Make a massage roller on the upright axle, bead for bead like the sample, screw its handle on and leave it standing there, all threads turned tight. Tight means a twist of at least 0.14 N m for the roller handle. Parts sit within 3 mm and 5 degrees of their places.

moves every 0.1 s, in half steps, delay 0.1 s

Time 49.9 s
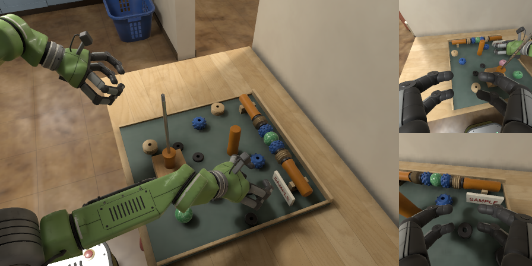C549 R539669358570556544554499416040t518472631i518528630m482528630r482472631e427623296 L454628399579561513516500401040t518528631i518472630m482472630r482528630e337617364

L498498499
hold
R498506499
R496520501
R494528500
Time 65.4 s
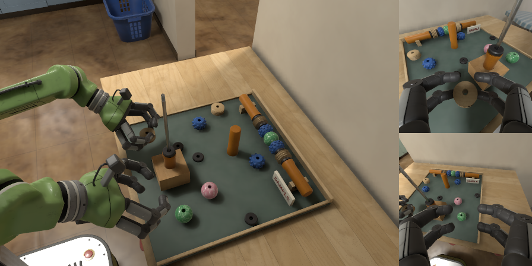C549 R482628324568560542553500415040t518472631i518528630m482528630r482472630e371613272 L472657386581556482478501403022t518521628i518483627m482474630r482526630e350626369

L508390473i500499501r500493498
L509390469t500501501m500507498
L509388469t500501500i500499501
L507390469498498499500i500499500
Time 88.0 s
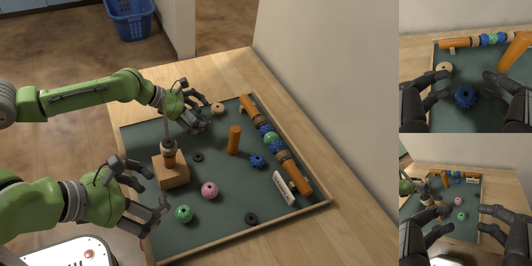C549 R482628324568560542553500415040t518472631i518528630m482528630r482472630e370612272 L507670412583556510511500401056t518536636i518464636m482464636r482536636e382628381

L498520499
L498510499
L498502499
hold
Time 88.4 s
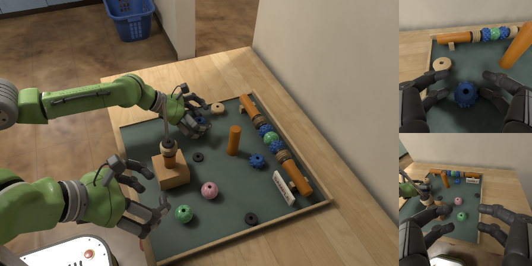C549 R482628324568560542553500415040t518472631i518528630m482528630r482472630e370612272 L507674412583556510511500401056t518536636i518464636m482464636r482536636e383628381

hold
Lt500494495i500506495m500506495r500495495
Lt500488495i500511495m500512495r500489495
Lt500498500i500503500m500503500r500498500
Lt500499500i500503500m500503500r500497500
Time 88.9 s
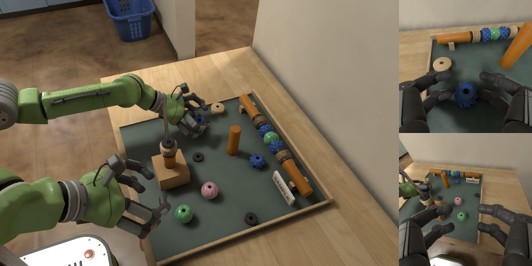C549 R482628324568560542553500415040t518472631i518528630m482528630r482472630e370612272 L507674412583556510511500401045t518530632i518469632m482469632r482531633e383628381

Lt500498498i500506497m500506497r500493497
Lt500495496i500509495m500509495r500491495
Lt500494496i500509495m500510495r500490494
Lt500492498i500509497m500513496r500487495
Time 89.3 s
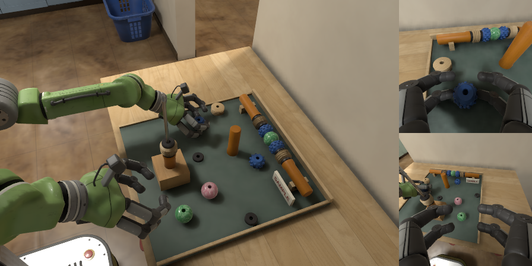C549 R482628324568560542553500415040t518472631i518528630m482528630r482472630e370612272 L507674412583556510511500401033t518526630i518477629m482473631r482528631e383628381

Lm500512496
hold
Lt500504502i500493503m500503500r500497500
L498496499
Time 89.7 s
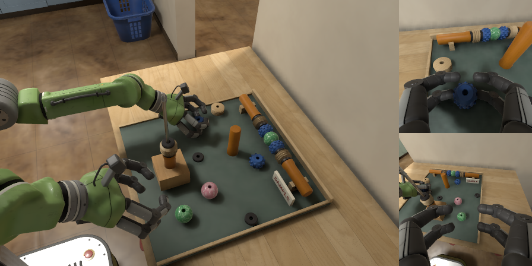C549 R482628324568560542553500415040t518472631i518528630m482528630r482472630e370612272 L507674412583556510511500401019t518519629i518484627m482473631r482527631e383628381

L498486499r500496500
L496472499m500505499r500495499
L490452497
L480434496m500506498r500494498
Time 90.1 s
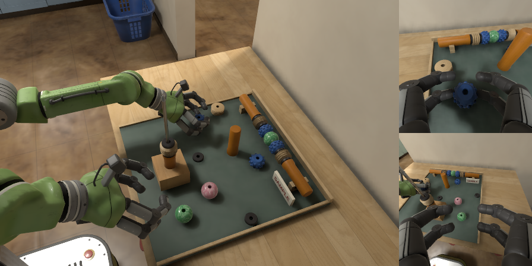C549 R482628324568560542553500415040t518472631i518528630m482528630r482472630e370612272 L507670412583555510512500401032t518524631i518476630m482472632r482528632e383628381

L467414492r500493498
L455406489499502502500m500507498
L447402482m500507497r500492497
L444404477500504500500m500508497r500492497
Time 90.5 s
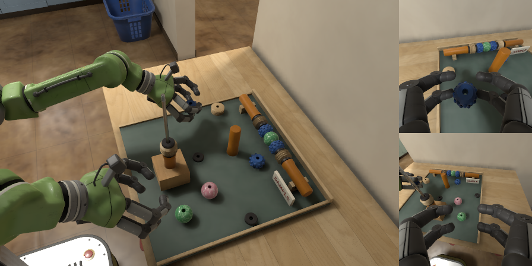C549 R482628324568560542553500415040t518472631i518528630m482528630r482472630e370612272 L500653411582556509511500401032t518524631i518476630m482473632r482527632e377626379

L442408470r500491497
Re500498500 L444410465m500509497r500491497e462492487
L449412454500502500500
L456414445m500510497r500490496
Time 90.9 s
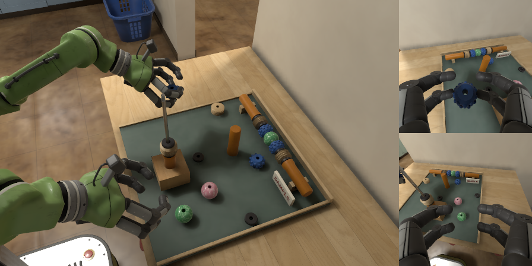C549 R482628324568560542553500415040t518472631i518528630m482528630r482472630e370612272 L488634404583556508510500400032t518524631i518476630m482473631r482527631e368624376

L463416435
L467420428m500511496r500489496
L473424421r500489496
L479428417
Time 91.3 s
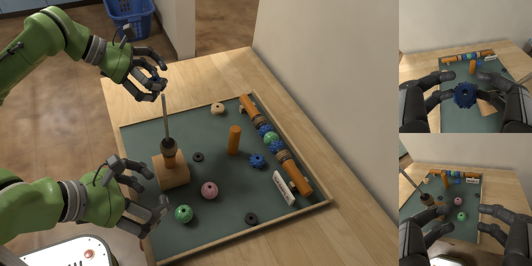C549 R482628323568560542553500415040t518472631i518528630m482528630r482472630e370612272 L481618391583556508509501400032t518524631i518476630m482473631r482527631e363621375

L484430414m500512496r500488496
L485434416r500488495
L488444426498500499500r500487495
L493454440498498499500m500513495
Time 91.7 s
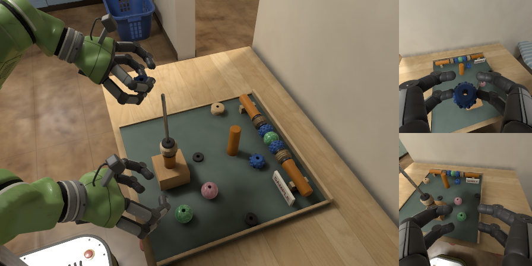C549 R482628323568560542553500415040t518472631i518528630m482528630r482472630e370612272 L477605376583556508509501400032t518524631i518476630m482473631r482527631e365617377

L495470459r500487495
L495480474m500514495
Lr500486495
L499496496
